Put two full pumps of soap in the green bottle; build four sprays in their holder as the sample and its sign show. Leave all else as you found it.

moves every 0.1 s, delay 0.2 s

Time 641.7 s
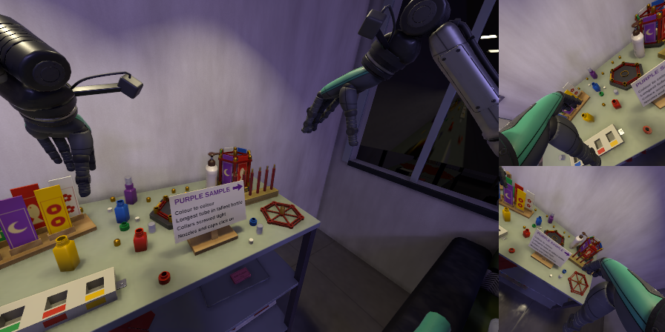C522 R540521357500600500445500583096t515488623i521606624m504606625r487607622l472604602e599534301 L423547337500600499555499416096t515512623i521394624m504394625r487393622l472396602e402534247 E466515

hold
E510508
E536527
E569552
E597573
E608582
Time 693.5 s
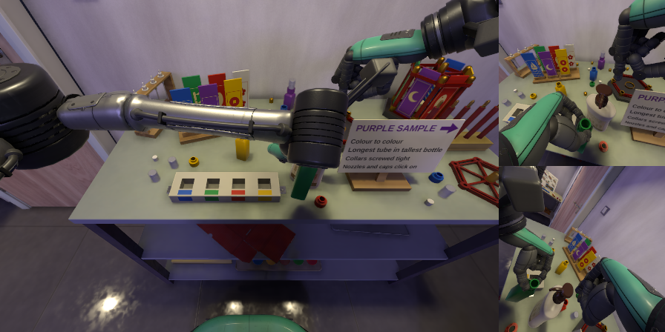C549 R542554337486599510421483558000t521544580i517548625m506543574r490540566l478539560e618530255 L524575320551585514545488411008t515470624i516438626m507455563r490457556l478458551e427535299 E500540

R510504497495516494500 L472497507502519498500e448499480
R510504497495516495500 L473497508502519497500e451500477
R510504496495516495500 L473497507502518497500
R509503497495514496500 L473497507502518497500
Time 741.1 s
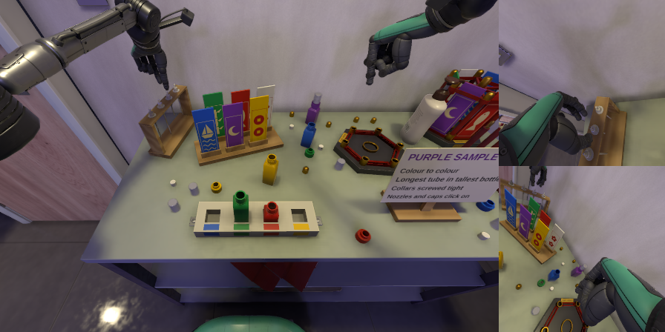C549 R566554363500600500451500587000t521544580i517548625m506543574r490540566l478539560e611527268 L432575400500600500550500413028t515475625i524432625m506432625r490459566l478461560e418533297 E500540

L499514500t501492498i499503499m500504499r500500498l501500498e499503499
L500512500t500498500i499500500m500501500r500501500l501500500
Lt501494499i499503500m500503499r500500499l501500499
L500502499t500504501i500500501m500498501r500500501l500500501
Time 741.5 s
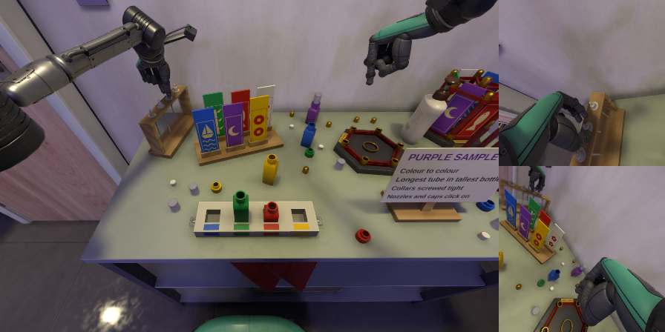C549 R566554363500600500451500587000t521544580i517548625m506543574r490540566l478539560e611527268 L432582400500600500550500413017t515468623i523435625m506436625r490459565l479461559e417535297 E500540

hold
Li501499500r500500501
L500500500t499498500i501503500m500503500
L499500500t500496500i500505500m500506500
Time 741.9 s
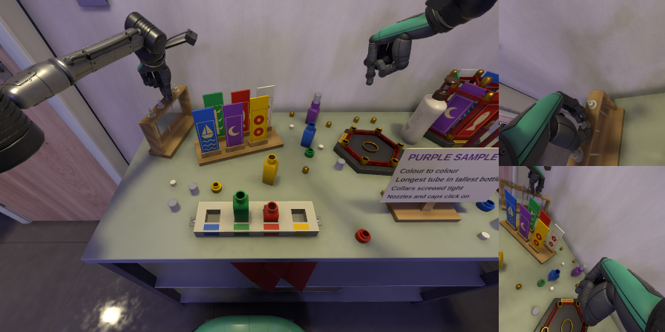C549 R566554363500600500451500587000t521544580i517548625m506543574r490540566l478539560e611527268 L432583400500600500550500413020t515470624i523435625m506435626r490460566l479461559e417535296 E500540

Li500505500
Lt500496500i500506500m500506500
Lt500496500i500505500m500506500
Lt500501500i500505500m500501499
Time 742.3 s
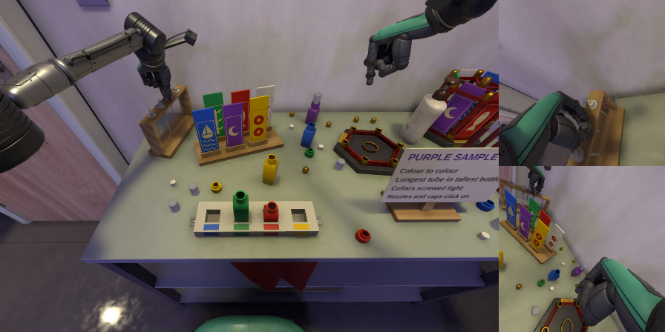C549 R566554363500600500451500587000t521544580i517548625m506543574r490540566l478539560e611527268 L432583400500600500550500413011t515467624i524441626m506441626r490460566l479461559e417535297 E500540

Li500506500
Li500506500
Lt500493499i499501499m500505499
L500499500t501487497i499501498m500506499r500500497l500500498
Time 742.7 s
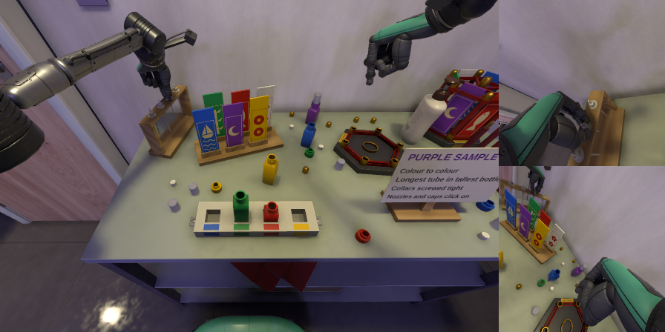C549 R566554363500600500451500587000t521544580i517548625m506543574r490540566l478539560e611527268 L432583400500600500550500413009t515468625i524447626m506442625r490460566l479461559e417535297 E500540

L500489499t501486496i499502498m500507498l501500497
L500478499t501489497r500500497
L499471500t501492497m499509496r500500497l501499497
L500470500t501492498i498506498m499506497r500500497
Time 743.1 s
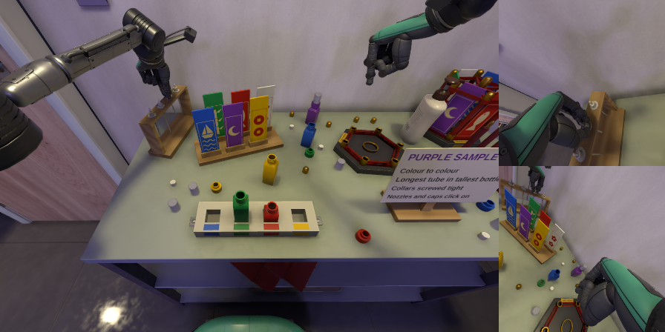C549 R566555363500600500451500587000t521544580i517548625m506543574r490540566l478539560e611527268 L431579400500600500550500413005t515464624i524445626m507443626r490460563l479461557e417533296 E500540

L500469499l500500498
L501468499r500500497l500500498
L506468493500502500500t502490497l500500498
L513472485500505500500r500499497l500499498e486487494
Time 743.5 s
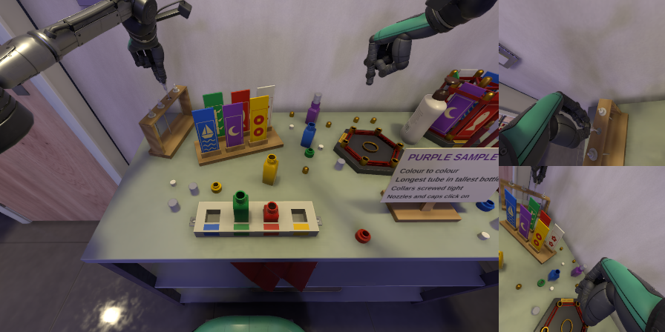C549 R566554363500600500451500587000t521544580i517548625m506543574r490540566l478539560e611527268 L431566400500600500550500413005t515465624i523445626m506445625r490460560l479460554e418528297 E500540

L521487475500507500500
L528504467500508500500
L530511464499508499500t501491497r500499499l500499498
L529511465499508499500
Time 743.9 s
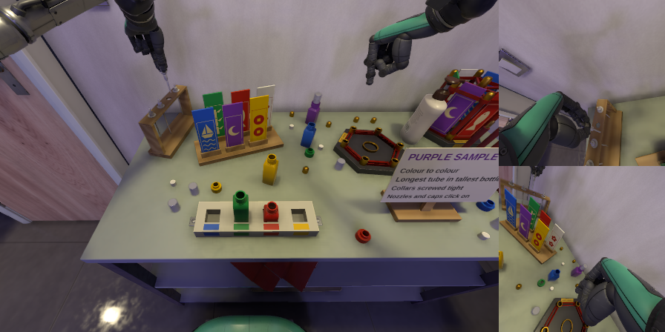C549 R566554363500600500451500587000t521544580i517548625m506543574r490540566l478539560e611527268 L438559392500600501543501410005t516465624i523445626m506445625r490459557l478459552e412525294 E500540

L524510471499507500500
L518508479499505500500r499499499
L510504489
hold
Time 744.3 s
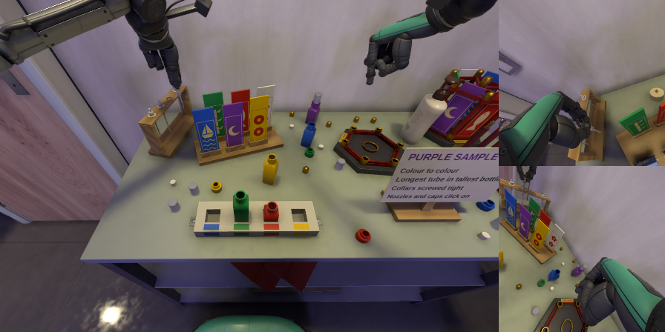C549 R566554363500600500451500587000t521544580i517548625m506543574r490540566l478539560e611527268 L450564378500600501533501406005t516465624i523445626m506445625r490458556l478458551e402529290 E500540

hold
hold
R500498499 L500498500
R500493499e499500501 L500493500e501499499
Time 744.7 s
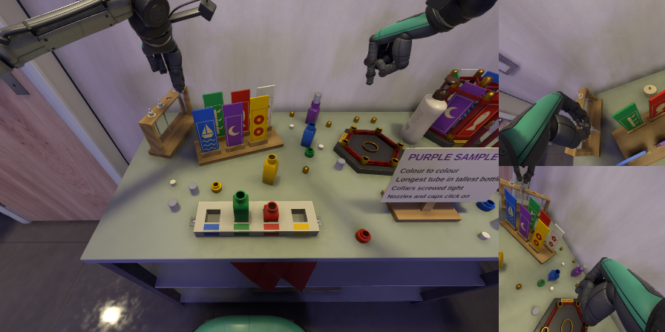C549 R566554363500600500451500587000t521544580i517548625m506543574r490540566l478539560e611527268 L451564377500600500532500405005t516465624i523445626m506445625r490458556l478458551e402529289 E500540

R500486499e497498501 L500486499501500500500e503498498
R500481499e496493501 L500480499e504495497
R500477498e495490501 L500476499e506493498
R500478498500500500500e495490502 L500478499e507493499
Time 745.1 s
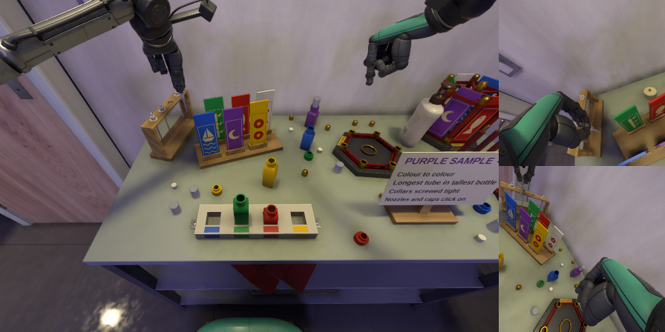C548 R566554365500600500451500587000t521544580i517548625m506543574r490540566l478539560e610531270 L451564378500600501532501405005t516465624i523445626m506445625r490458556l478458551e403532290 E500540

R500480500e495488501 L500480500e505489497
R500483501e496487500 L500483500e505487497
R500483500e496486500 L500482500e505487497
R499482499e496486500 L500482499t500491498r500499500e505487497
